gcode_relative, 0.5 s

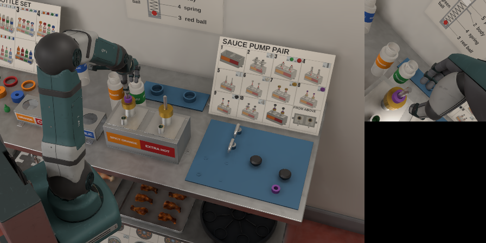R 431 308 252, 0 1 -100, 80 61 0, 42, tips 15 18 125, 21 75 125, 4 76 126. Base. Camera -166 -826 1350, 41 57 -71, 80 -61 -3

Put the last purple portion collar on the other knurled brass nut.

G91 G1 X45.4 Y-100.0 Z12.5 A-0.1 B0.0 C-12.9 S42.4
